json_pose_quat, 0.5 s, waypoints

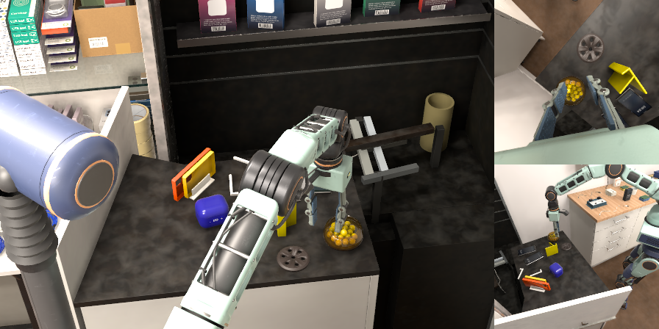R 611 301 98, 0 -1 -100, -50 87 -1, 49. Camera -272 -669 1463, 42 61 -67, 80 -59 -3
{"arm": {"position": [0.611, 0.301, 0.098], "rotation": [0.000, -0.258, 0.966, -0.007], "gripper": 0.049}}

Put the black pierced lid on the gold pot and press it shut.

{"arm": {"position": [0.535, 0.319, 0.061], "gripper": 0.097}}
